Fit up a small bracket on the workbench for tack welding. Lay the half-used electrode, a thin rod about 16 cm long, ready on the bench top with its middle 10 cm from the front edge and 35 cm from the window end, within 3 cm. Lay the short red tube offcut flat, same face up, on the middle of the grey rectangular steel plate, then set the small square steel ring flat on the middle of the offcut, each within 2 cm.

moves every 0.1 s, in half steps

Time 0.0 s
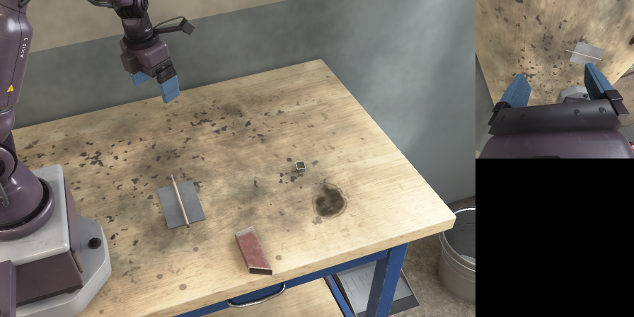C543 R451652463508600500570494428094e430557406

hold
R501504498497506501500
R501510492495516502500
R501518487491530500500
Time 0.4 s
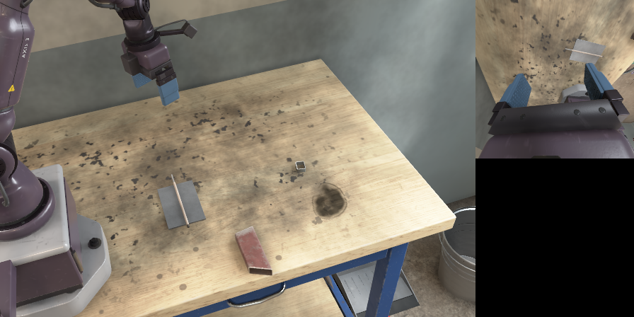C543 R451653462507600497564493423094e431558407

R502524481487542499500
R504530476482554496500
R504536471478566495500
R506540467475570487500
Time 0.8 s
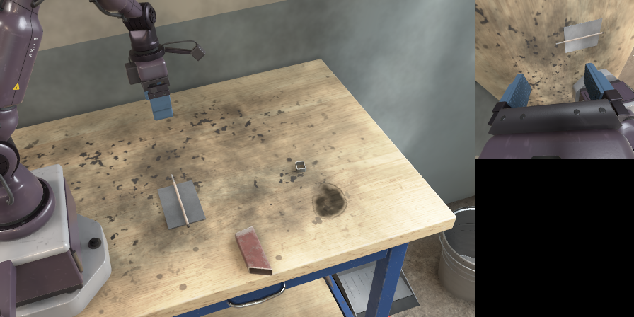C543 R452660457505598480526480406094e433561413

R505542465473572482488
R505542463474572475500
R507542464472570470477
R508542462472566464500
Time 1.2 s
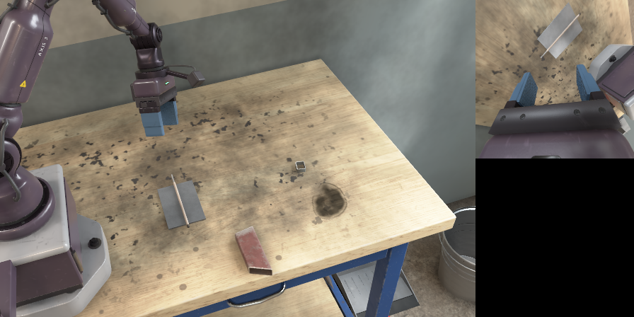C543 R454669449507590457471461413069e434567423

R507542464475564458487
R507540464475560454500
R507538464476556450494
R508536466480548447500
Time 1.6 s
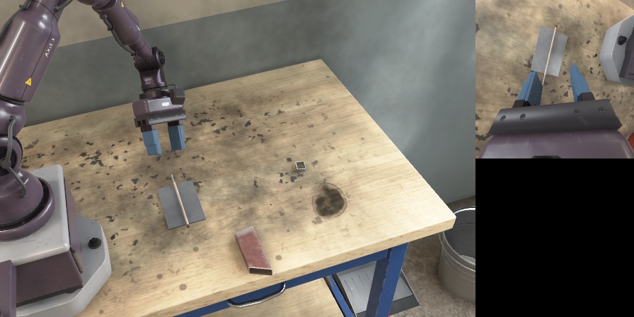C543 R455678441514577437425466442050e432575435

R509532469481540448500
R508528473483532453500
R507524479490526458500
R506518485493518466500
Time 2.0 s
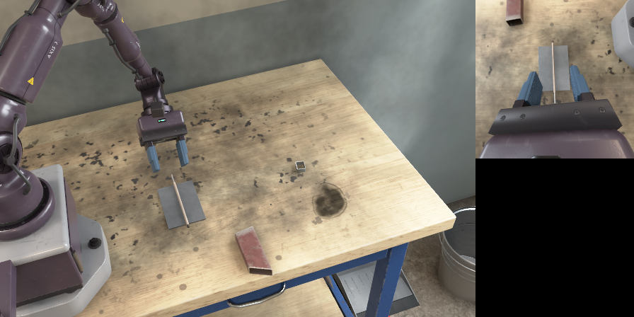C543 R457684436522564426407490464050e429584445

R505514489494514473500
R501508492497508483500
R500504496498504490500
R501502498
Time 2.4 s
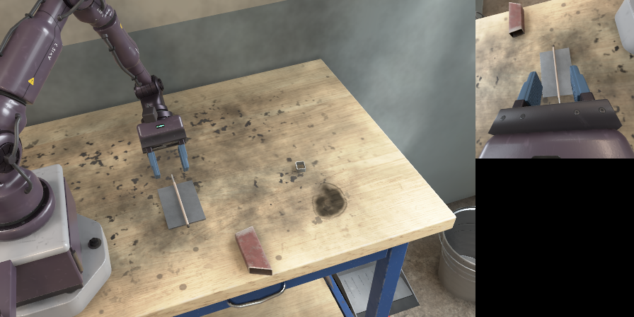C543 R457685434525559423405500469050e427588448

hold
hold
R501502498500500500492
R505512489
R508524477500500500483
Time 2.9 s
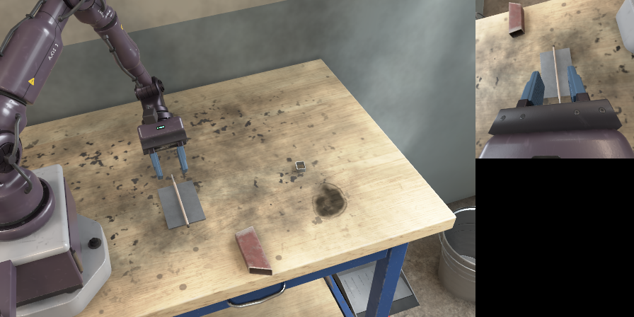C543 R458686434525559423405500469042e427589448

R513536466
R514542463500500500497
R511540470
R507532479
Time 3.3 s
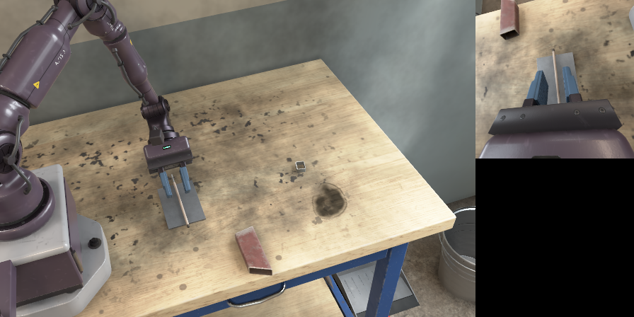C543 R460694427525559423405500469029e430594450

R504520491
R502510496
hold
hold
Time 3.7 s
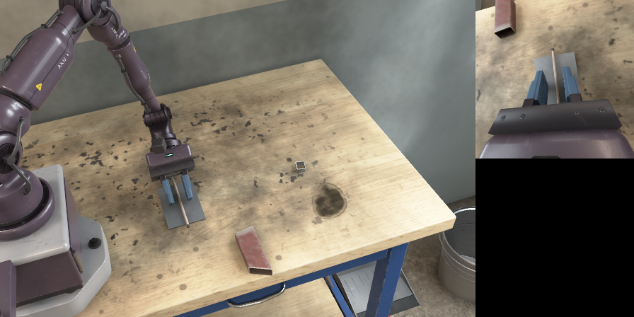C543 R461697425525559423405500469029e431597450

R500500500500500500471
hold
hold
hold
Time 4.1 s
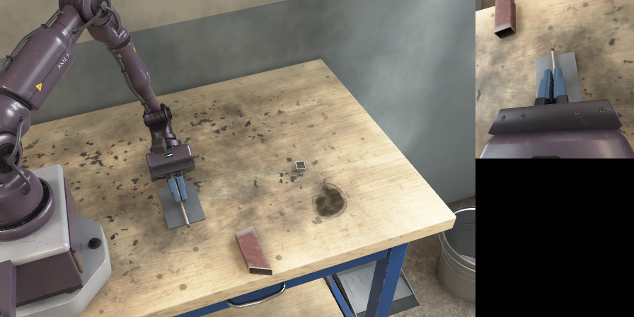C543 R461697425525559423405500469004e431597450

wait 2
R503474499
R509452495
R537450486500494500500
R566460474500490500500
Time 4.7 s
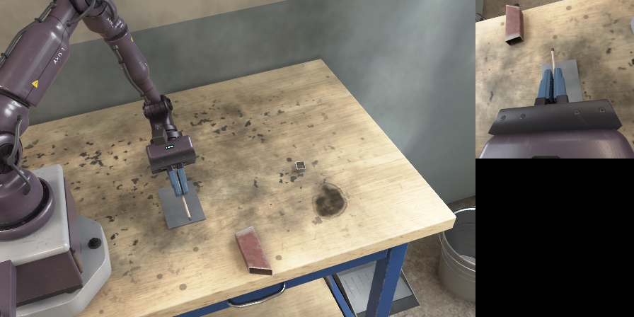C543 R464690424526559424405500467004e431590447

R583478465500488500500
R591494462500486500500
R593502462500486500500
R593502462500486500500
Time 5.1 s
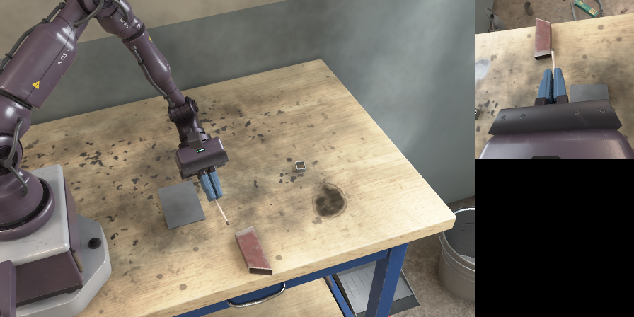C543 R481687417532559426408500460004e438590443

R594502461500486500500
R593502462500484500500
R591504463501484498500
R584510467501486498500
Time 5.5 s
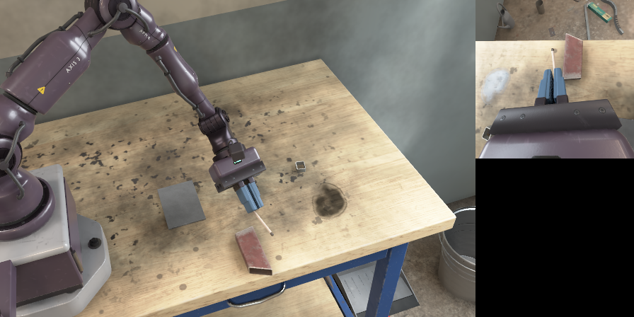C543 R503688408540559430414500450004e446594438

R561524477
R532534488500494500500
R512528497
R503514499
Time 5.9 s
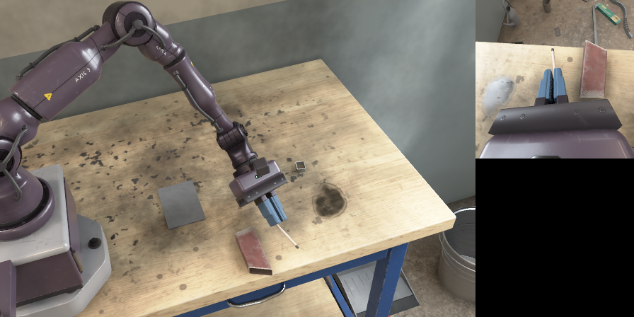C543 R512693404544559432416500445004e451600437

hold
R499502502
hold
hold
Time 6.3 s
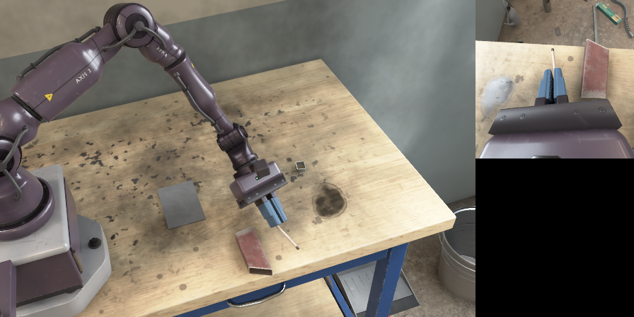C543 R512694405544559432416500445004e452601437

R500516500
R500530500
R500524500
R500512500500500500521
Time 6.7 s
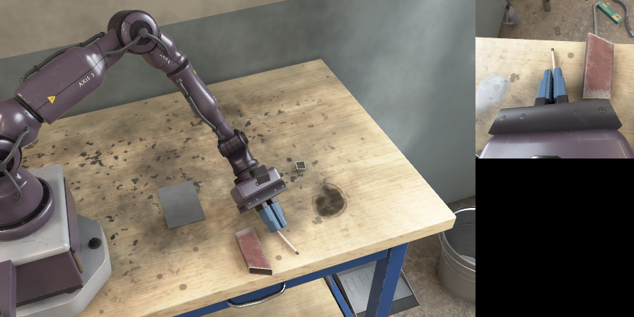C543 R512698404544559432416500446004e452604438

hold
hold
hold
hold
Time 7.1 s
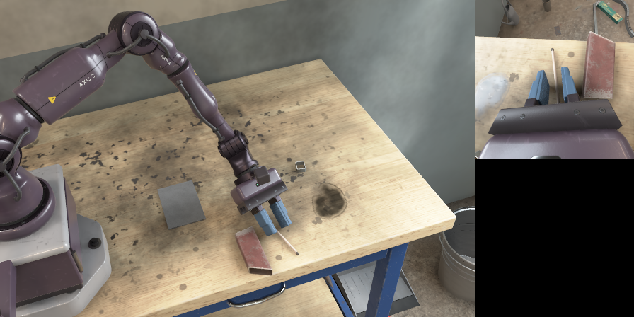C543 R512699405544559432416500446025e453605438

hold
R500476500
R496452498500502500514
R483438488498510499500
R464440478498518499528
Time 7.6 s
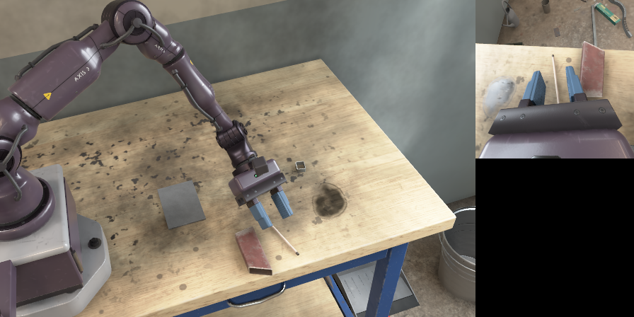C543 R510690404542559431415500448039e451597436

R450462469498524499500
R446488465496528498510
R450502469496526498500
R462502477498520499500
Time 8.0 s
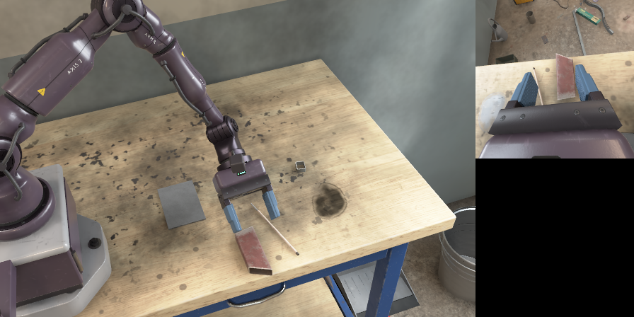C543 R500686397529557423407500464067e449592435

R480502487
R492500494499504502500
R496500498
R500500500500502500500
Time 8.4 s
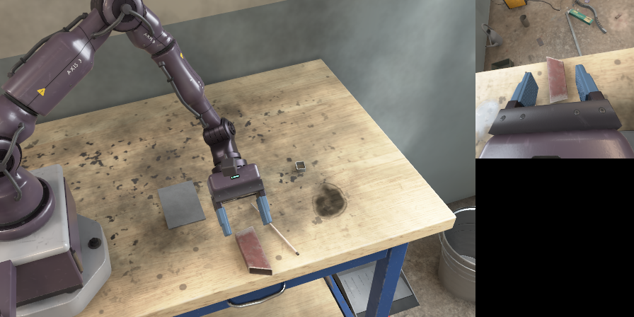C543 R497686395525557422405500469067e449592435

hold
hold
R505524483500500500497
R510546467
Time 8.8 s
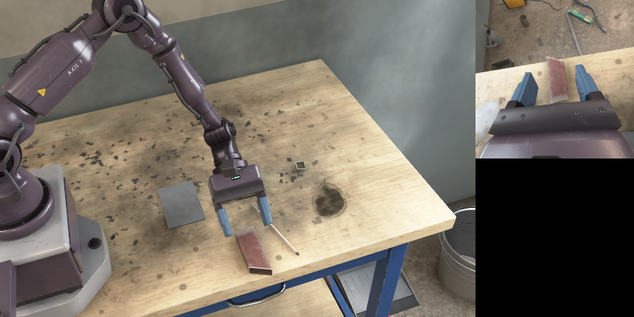C543 R497688394525557422405500470064e450593435

R510554467
R508550477
R506532487
R502512495
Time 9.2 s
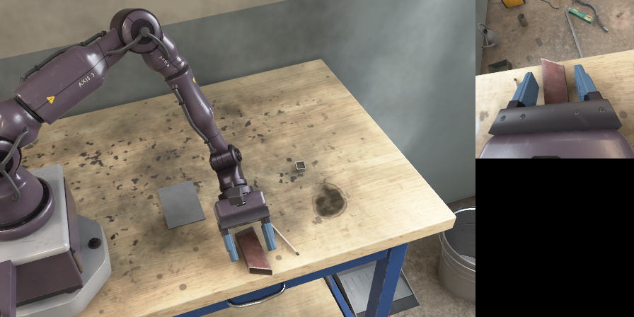C543 R499697389525557421405500470064e454602435

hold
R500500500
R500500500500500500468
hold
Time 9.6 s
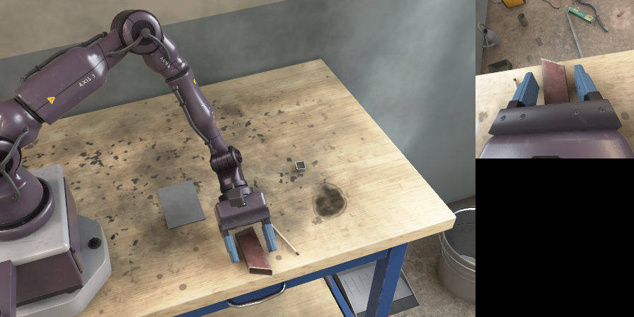C543 R499698388525557422405500470053e454603435

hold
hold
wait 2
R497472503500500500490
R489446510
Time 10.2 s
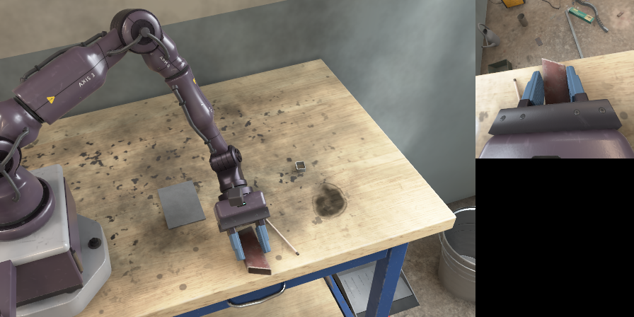C543 R499696389525557422405500470040e454601435

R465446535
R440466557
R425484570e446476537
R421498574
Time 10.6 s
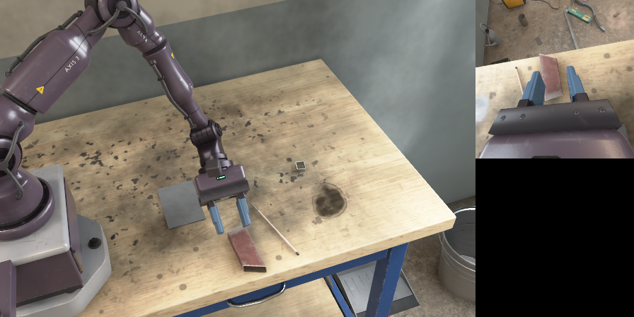C543 R488687399525557422405500469034e444591439

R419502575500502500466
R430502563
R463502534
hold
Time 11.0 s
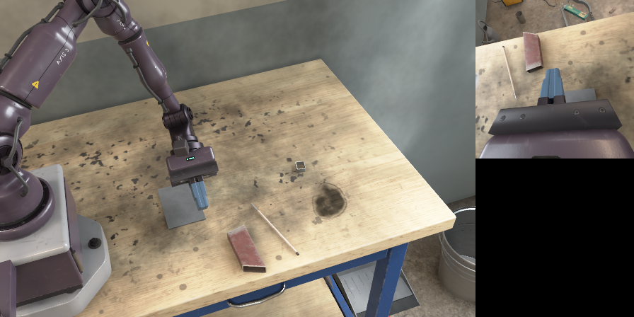C543 R474688411525557422405500470000e436590444

hold
R521498483500498500520
R544494465500496500540
R562492449500494500540
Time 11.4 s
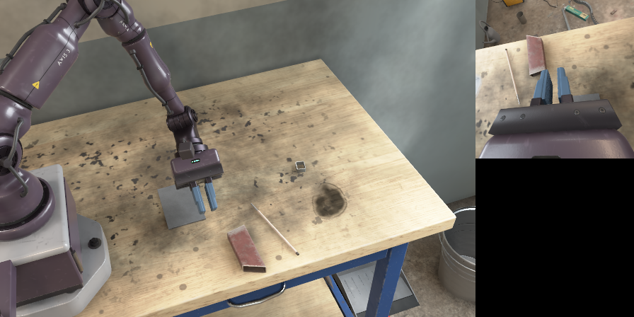C543 R479687408526557422405500469023e438590442

R571492444500494500540
R562494449500494500524
R547494462500496500505
R528496477
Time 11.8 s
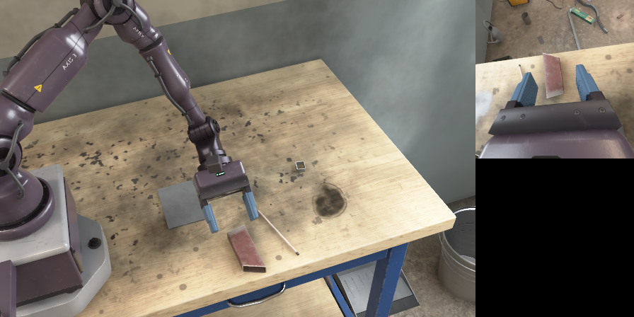C543 R492686397528557423406500465068e445591438

R513498490
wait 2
R500500500
hold
R501504498500500500497
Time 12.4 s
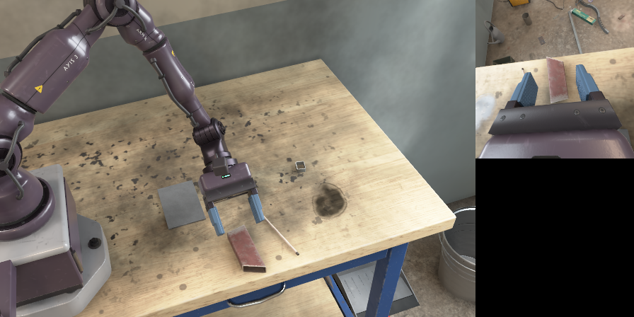C543 R493686396529557423406500465068e446591437

R505524483
R511544470
R512552468
R510550478
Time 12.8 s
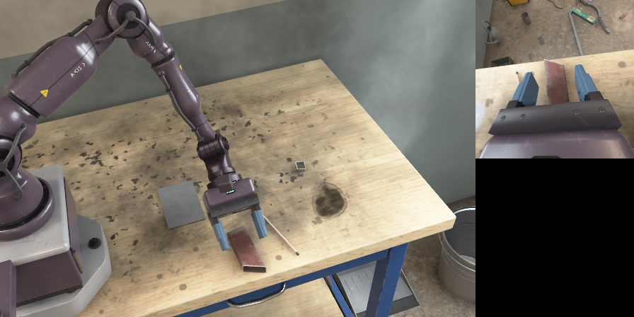C543 R495693391529557423406500465065e450598438

R506532487
R502514495
hold
hold
